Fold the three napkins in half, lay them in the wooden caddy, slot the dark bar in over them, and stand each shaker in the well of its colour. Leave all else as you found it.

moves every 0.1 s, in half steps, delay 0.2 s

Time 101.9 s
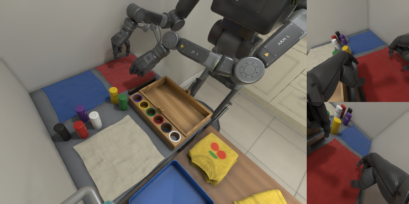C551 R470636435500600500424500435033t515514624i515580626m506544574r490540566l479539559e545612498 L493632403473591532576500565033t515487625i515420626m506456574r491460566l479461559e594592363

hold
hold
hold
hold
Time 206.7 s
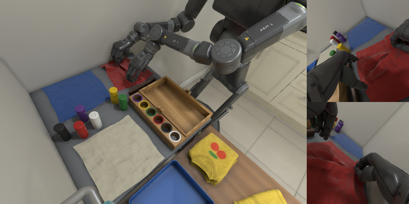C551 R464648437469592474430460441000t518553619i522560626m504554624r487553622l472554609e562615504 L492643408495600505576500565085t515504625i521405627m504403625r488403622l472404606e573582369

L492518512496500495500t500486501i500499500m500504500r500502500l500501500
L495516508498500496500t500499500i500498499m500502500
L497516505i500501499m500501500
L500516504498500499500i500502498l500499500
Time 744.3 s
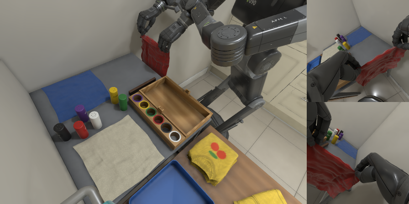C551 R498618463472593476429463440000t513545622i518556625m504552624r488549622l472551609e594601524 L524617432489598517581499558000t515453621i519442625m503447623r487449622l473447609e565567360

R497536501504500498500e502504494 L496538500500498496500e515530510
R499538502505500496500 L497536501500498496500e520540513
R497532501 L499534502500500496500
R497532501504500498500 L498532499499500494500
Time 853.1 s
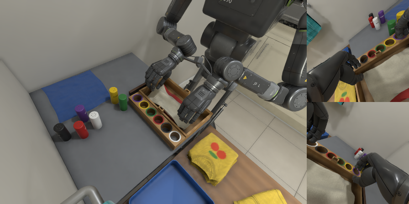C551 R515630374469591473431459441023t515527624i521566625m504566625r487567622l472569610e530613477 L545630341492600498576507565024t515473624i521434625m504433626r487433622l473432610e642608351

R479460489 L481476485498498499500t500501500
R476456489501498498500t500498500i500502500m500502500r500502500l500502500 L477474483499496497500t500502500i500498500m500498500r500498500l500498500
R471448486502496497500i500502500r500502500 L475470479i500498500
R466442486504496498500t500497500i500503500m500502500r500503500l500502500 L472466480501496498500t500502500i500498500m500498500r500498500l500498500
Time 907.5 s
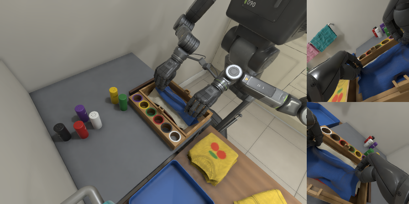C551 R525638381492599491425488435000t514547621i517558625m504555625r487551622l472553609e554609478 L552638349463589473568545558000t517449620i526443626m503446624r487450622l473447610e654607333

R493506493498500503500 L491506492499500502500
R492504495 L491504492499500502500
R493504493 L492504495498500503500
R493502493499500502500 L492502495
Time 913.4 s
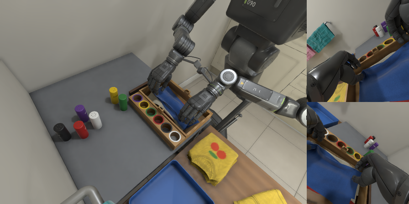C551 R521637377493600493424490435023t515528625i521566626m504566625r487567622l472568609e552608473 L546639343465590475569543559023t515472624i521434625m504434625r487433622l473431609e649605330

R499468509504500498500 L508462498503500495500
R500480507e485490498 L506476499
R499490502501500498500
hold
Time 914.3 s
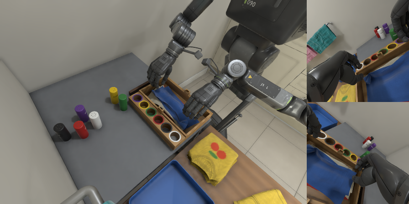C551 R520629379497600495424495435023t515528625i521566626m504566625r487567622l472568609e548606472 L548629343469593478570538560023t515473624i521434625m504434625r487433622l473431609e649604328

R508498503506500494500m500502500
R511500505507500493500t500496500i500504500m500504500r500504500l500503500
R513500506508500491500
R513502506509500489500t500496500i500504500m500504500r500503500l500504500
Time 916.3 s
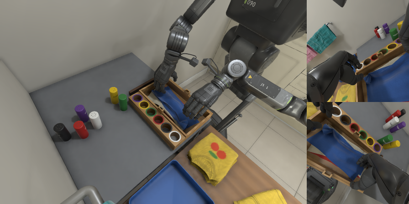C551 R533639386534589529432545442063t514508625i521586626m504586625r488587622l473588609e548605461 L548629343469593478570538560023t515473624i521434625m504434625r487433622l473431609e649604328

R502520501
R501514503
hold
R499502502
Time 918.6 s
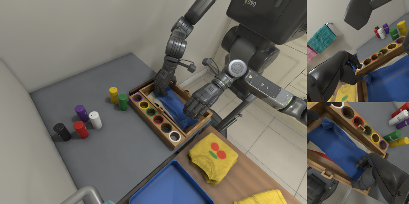C551 R534644387536588531433547443043t514514624i521568624m504577624r488578622l472580609e549606461 L549629343469592478570538560023t515473624i521434625m504434625r487433622l473431609e649604328

R500518504i500509502
R501518506t502505501i500504501m500499501r500499500l500500499
Rt502506500i500497500m500499500r500495500l500495500
R506516509t502518498i500491498m500497499r500493500l500493500 L501498503
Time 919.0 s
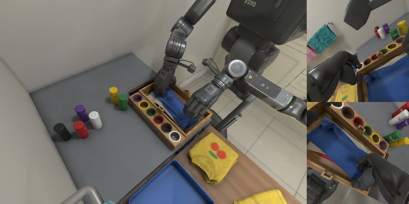C551 R534645386536588531433548443047t513512624i521574626m504575625r488576622l472577609e549605461 L548629343469592478570538560023t515473624i521434625m504434625r487433622l473431609e649604328

Rt503530494i500487497m500495498l500495500
Rt504536492i500486496m500493498
R504518509t504533493i500492498r500498500l500499500
Rt502506501i500513503m500504502r500505500l500505500
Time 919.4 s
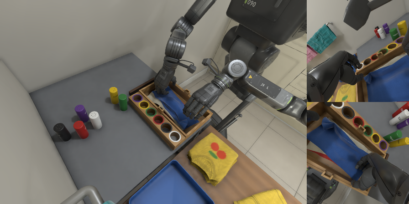C551 R534645386537588532433548443036t513515624i521563623m504570624r488569622l472570609e549605461 L549629343469592478570538560023t515473624i521434625m504434625r487433622l473431609e649604328

Rt503505501 L496500500501500498500
hold
Rt503509500
Rt503512499
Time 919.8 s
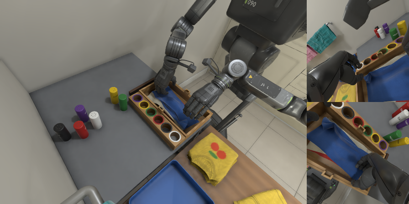C551 R534645386537588531433548443043t513514625i521571625m504572625r488573622l472574609e549605461 L549629343469593479571537560023t515473624i521434625m504434625r487433622l473431609e649604328

Rt503514499
R506512509t504516499
R503502507t504516498
R500494504t504517498
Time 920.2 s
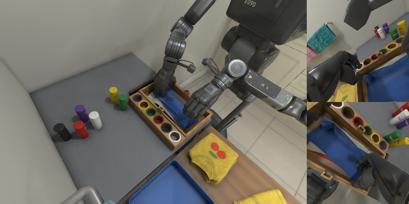C551 R534645386537588531433548443044t514514625i521573626m504573626r488573622l472575609e549605461 L548629343469593479571537560023t515473624i521434625m504434625r487433622l473431609e648604328

R496486500494500506500t504516498
R492484495493500507500t502514498
R491484492491500511500t499496501
R491494492490500512500t498491501
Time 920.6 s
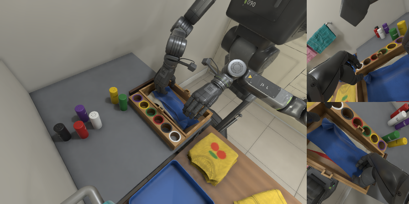C551 R533643387535589530432546443028t518530623i521573626m504573626r488573622l472575609e549605461 L548629343469593479571537560023t515473624i521434625m504434625r487433622l473431609e648604328

R494506494490500512500t498491501
R497516498492500509500
R499520502494500506500
R501520503495500504500t499499500
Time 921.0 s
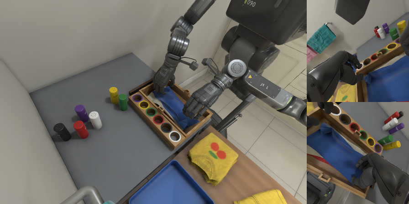C551 R531643385528593524429537440035t516522624i521573626m504573626r488573622l472575609e549606463 L548629343469593479571537560023t515473624i521434625m504434625r487433622l473431609e648604328

R502516501
R500512500
R500508500
hold
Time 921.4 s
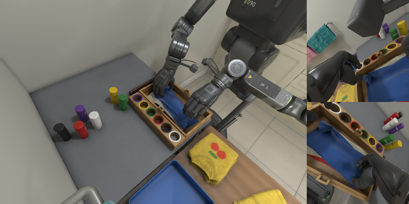C551 R531647385526594522428534439036t515521624i521573626m504573626r488573622l472575609e551607466 L548629343469593479571537560023t515473624i521434625m504434625r487433622l473431609e648604328

R501502503
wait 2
R502502504t500502500i500499500m500499500r500495500l500496500 L501498498
R504502505t501507499i500496499m500498499r500493500l500494500 L504498498500502500500
R506504506t500502500i500499500m500499500r500496500l500497500 L505498496500504500500
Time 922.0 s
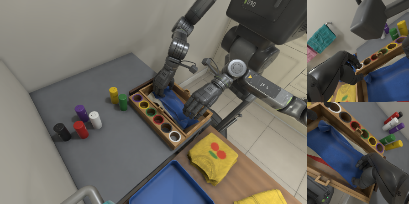C551 R531647385526594522428534439036t515521624i521572625m504573625r488573622l472575609e551607466 L548629343469593479571537560023t515473624i521434625m504434625r487433622l473431609e648604328

R506502506t500508499i500496500m500497500r500497500l500497500 L505496496500504500500
R506502506t499500501i500500501m500499501r500501500l500501500 L505496496500506500500
R506502506t500504500i500499500m500499500r500498500l500497500 L508496495500506500500
R506502506t501512497i500494499m500496499r500496500l500496500 L509496494500506500500
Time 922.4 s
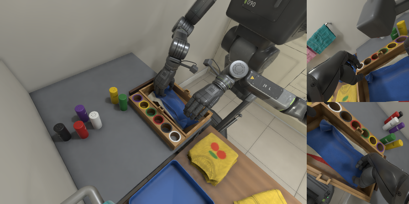C551 R532648385526594522428534439026t515528624i521568625m504569625r488567622l472570609e551607466 L549629342469593479572537559023t515473624i521434625m504434625r487433622l473431609e650603326

R506504506t500499500i500499500m500499500r500498500l501498500 L507494493500506500500
R506502506t500503499i500498500m500499500r500497500l501497500 L507494493500506500500
R504500505t499496502i500501501m500500501r499500500l500499500 L509496494500508500500
R506502506t500500501r500498500l500498500 L509496494499508502500
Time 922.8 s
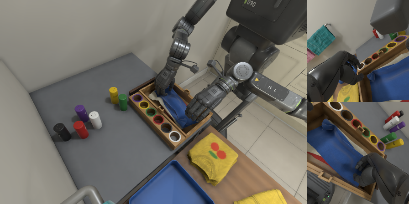C551 R533648386526594522428534439018t515532623i521565625m504567625r488565622l472567609e552608467 L551628341468593481574537555023t515473624i521434625m504434625r487433622l473431609e652601324

R506502506t501509498i500495499m500497500r500498500l500498500 L507496493499506502500
R506504506t500501500i500498500m500496500r500499500l500499500 L506496494500504500500
R506504506t500505499i500498500m500499500r500497500l500497500 L505496496500504500500
R506502506t499497502i500501501m500499501r500499500l500499500 L504496498500504500500
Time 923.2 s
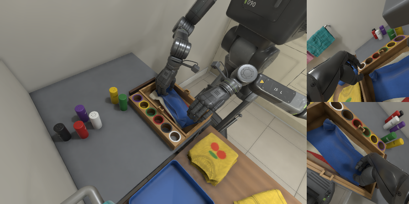C551 R534648387526594522428534439012t516536623i521562625m504564625r488562622l473564609e552608468 L552628339467592482577538552023t515473624i521434625m504434625r487433622l473431609e656598321

R505502508t500502500i500499500m500499500r500496500l500497500 L504498498500504500500
Rt501511496i500494498m500496499l500497500
Rt502518493i500491497m500494498r500496500l500496500
Rt501510496i500495499m500497499
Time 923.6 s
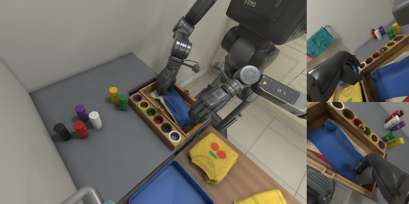C551 R535649388526594522428534439010t515536624i521560625m504562625r487559622l472562609e553608469 L553628338466593483578538550023t515473624i521434625m504434625r487433622l473431609e657596319

Rt499488504i500505503m500502502r500504500l500504500
Ri500504502
Ri500505501m500503501
Ri501505501r500501500l500501500
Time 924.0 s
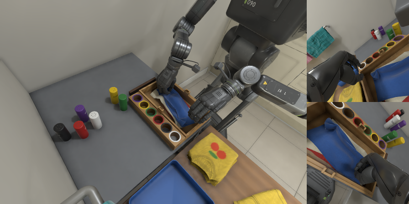C551 R535649388526594522428534439003t516540623i521557625m504559625r487559622l472561609e553608469 L553628338466593483578538550023t515473624i521434625m504434625r487433622l473431609e658596319

Ri501505501
Rt500497501i500505502m500502501
Rt500496501m500502501
R500498500i500506502m500503501 L499494497501502498500t500502500i500498500m500499500r500499500l500499500
R500496500t500496500 L498488492500506496500
R500492500t500495500i501507501r500501500 L495480485500512496500t500503500i500497500m500497500r500497500l500497500
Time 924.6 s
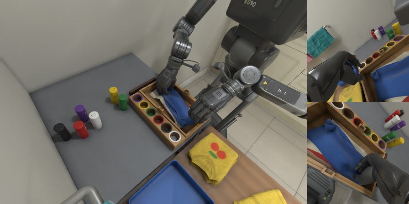C551 R535649388526594522428534439010t515534624i521559625m504561625r487561622l472564609e553608469 L553628338466593483578537550023t515473624i521434625m504434625r487433622l473431609e658596319

R500488500 L495474482500516493500
R498484499t500496501i500505501m500499500l500501500 L494470480501518491500t500504500i500496500m500496500r500496500l500496500e498454458
R498482499t500499500i499500500 L492468476501520491500l500497500
R497480501t500501500i500497499m500500499r500501500 L488466474501524491500t500505500i500496500m500495500r500495500l500495500
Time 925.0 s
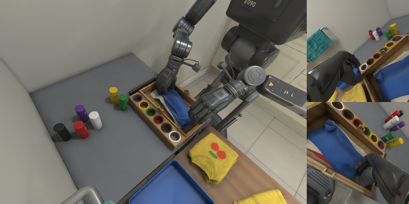C551 R535647388526594522428534439019t515530624i522565626m504563626r487562622l472564609e553608469 L552624335469594486584534543029t515476624i521431625m504431625r487430622l473428609e658592315

R497480501t500502500i500496499 L485468476501528491500
R496478500i500498499m500501500l500501500 L482468476501530491500t500504500i500496500m500496500r500496500l500496500
R497476498500498500500 L478470479503530492500t500503500
R496474500499496502500r500501500 L475470479503532492500t500504500i500496500m500496500r500496500l500496500
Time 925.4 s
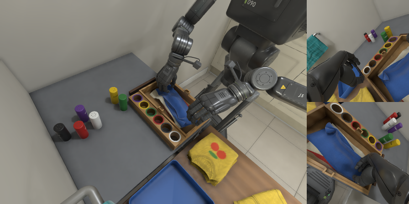C551 R534644387526594522428534439017t515530625i521563626m504562625r487563622l472565609e552608468 L550618330473596492592528528039t515480624i521426625m504426625r487425622l473423609e657582307

R496476500498496503500i500501500 L474474481503532492500
R494478501497494505500t500499500m500501500l500501500 L474474478500532493500t500504500i500497500m500496500r500497500l500497500
R494478501497494505500e485492505 L474476481500530493500m500498500
R493478500495492504500r500501500 L475480484500528496500t500503500i500497500m500498500r501498500l500498500
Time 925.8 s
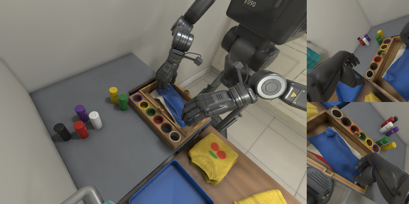C551 R533639387524595522429532437017t515531625i521563625m504563625r487564622l472565609e550607467 L545613326477597498597523507047t515484624i521422625m504421625r487421622l473419609e654572301

R493478500495492504500 L475484487500528496500
R494482501495492504500 L477486488499526497500i500498500m500498500r500498500l500498500
R494484501495492504500 L479488489499522497500
R496486502495494504500i500501500 L482492491499518497500t501501500
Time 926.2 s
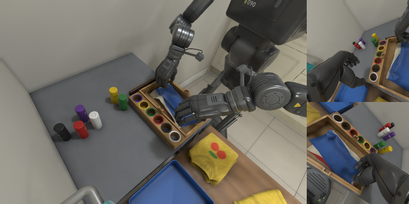C551 R532635386520596520432528432019t515530625i521563625m504564625r487565622l472566609e548605468 L540609322481598502597519488053t514487624i521419625m504419625r488419622l473417609e649566298

R496488502495496504500 L485494493499514497500r500499500
R499490502 L490496496498510499500
R499494502499498502500
L501496503500502500500
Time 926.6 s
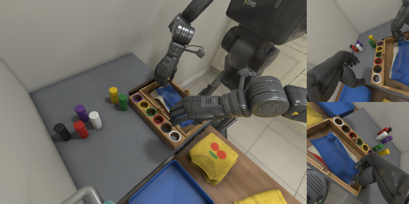C551 R531633386516597518434524429019t515530625i521564625m504564625r487565622l472566609e547605469 L537608320483598504596517477055t515488624i521418625m504418625r487418622l473415609e644564298

hold
hold
hold
hold
hold
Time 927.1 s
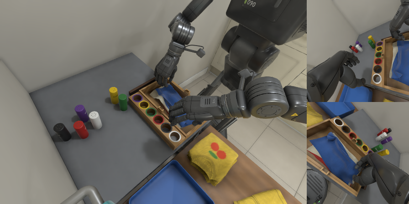C551 R530633386516597518434524429019t515530625i521564625m504564625r487565622l472566609e546604469 L536608320483598505595517475055t515488624i521418625m504418625r487417622l473415609e644564298

L502498504
hold
L502498504
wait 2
R494498501497494501500t500498500i500501500m500502500r500502500l501502500
R488498500496488502500t500497500i500502500l501503500
R479496499495480504500t500496500i500503500m500504500r500503500l500504500
R478496498495476504500t500498500i500502500m500502500l500502500
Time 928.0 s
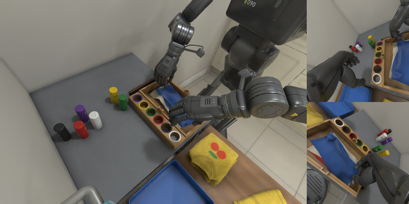C551 R530633386515597517436523427021t515529625i521565625m504565625r487566622l473567609e546604470 L536608320483598505595517475055t515488624i521418625m504418625r487417622l473415609e644564298

R473496497493472503500t500496500i500505500m500505500r500505500l500504500
R471498498492468505500t500498500i500502500m500502500r500502500l500502500
R467498500492466505500t500494500i500506500m500506500r500506500l500506500
R467498503492462505500t500498500i500501500m500501500r500501500l500502500
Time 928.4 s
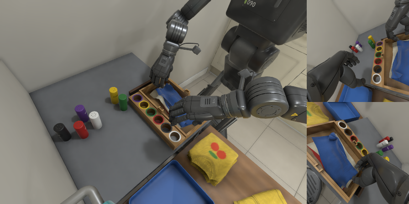C551 R525632385510598516449519416029t515525625i521569625m504569625r487570622l473571609e543602472 L536608320483598505595517475055t515488624i521418625m504418625r487417622l473415609e644564298

R470498507491462504500t500493500i500506500m500506500r500506500l500506500
R470498509492460502500t500498500i500501500m500501500r500501500l500501500
R469500511492460502500t500493500i500506500m500506500r500506500l500506500
R468500513493462500500t500499500i500501500m500501500r500501500l500501500
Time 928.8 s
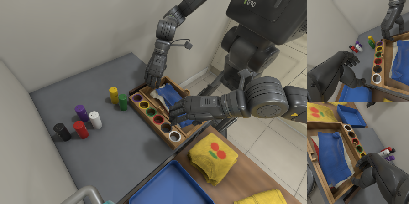C551 R518632385503599513472513405039t515520625i521574625m504574625r487575622l472577609e539598476 L536608320483598505595517475055t515488624i521418625m504418625r487417622l473415609e644564298

R471500515493466500500t500494500i500506500m500506500r500506500l500506500
R473500516493466500500t501499500i500502500m500502500r500502500l500501500
R478502517494470501500t501493500i500507500m500507500r500507500l501504500
R480500516496474500500t500498500i500501500m500501500r500501500l500501500
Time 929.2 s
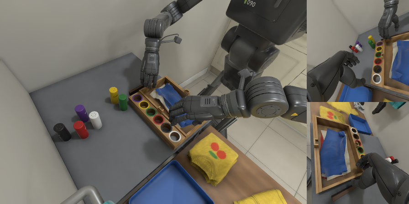C551 R512633387500600508497508400048t514515625i521578625m504579625r487579622l472581609e535595479 L536608320483598505595517475055t515488624i521418625m504418625r487417622l473415609e644564298

R486502515498478499500t500494500i500505500m500505500r500505500l500505500
R488500511498482499500l500505500
R493500507
hold
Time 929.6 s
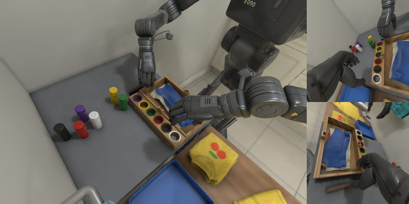C551 R508633389499600506515506401058t515510625i521583625m504583625r487584622l472586609e533592480 L536608320483598505595517475055t515488624i521418625m504418625r487417622l473415609e644564298

hold
hold
R498498506497494501500t500499500i500502500m500502500r500502500l500501500
R494498510497490501500t500497500i500504500m500503500r500503500l500503499
R488498516497484501500m500503500
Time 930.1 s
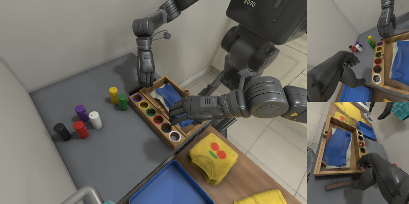C551 R507633390499600505518505402061t515508625i521585625m504585625r487586622l473588609e532591480 L536608320483598505595517475055t515488624i521418625m504418625r487417622l473415609e644564298

R485498519497480498500t500497500i500503500m500503500r500503499l500502499
R483500523497478498500t500497500i500503500m500503500r500503499l499504499
R482500524496476500500t500496500i500503500m500503500r500504500l499505498
R479500525496472500500t500496500i500503500m500504500r500504500l499505498
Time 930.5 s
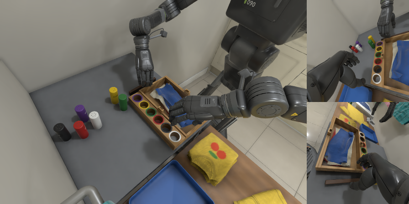C551 R505634392499600503528503404068t515505625i521589625m504588625r487589622l473589609e531590481 L536608320483598505595517475055t515488624i521418625m504418625r487417622l473415609e644564298

R478502526497470498500t500496500i500503500r500503500l500505498
R479504525498472499500i500503500m500503500r500503500
R483508523500474500500t500497500i500503500m500503500r500503500l499505498
R483514523500474500500
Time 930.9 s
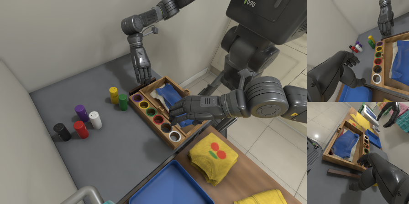C551 R500634397500600500545501411077t515501625i521593625m504593625r487593621l473591608e529588481 L536608320483598505595517475055t515488624i521418625m504418625r487417622l473415609e644564298

R486518522500478500500i500502500l500503499
R489518517500482500500l500503499
R492516512500486500500
R496510507
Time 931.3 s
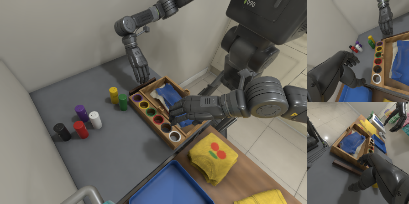C551 R497637401500600500560500420083t515498625i521596625m504596625r487596622l472595607e528586478 L536608320483598505595517475055t515488624i521418625m504418625r487417622l473415609e644564298

R500502504
hold
hold
hold
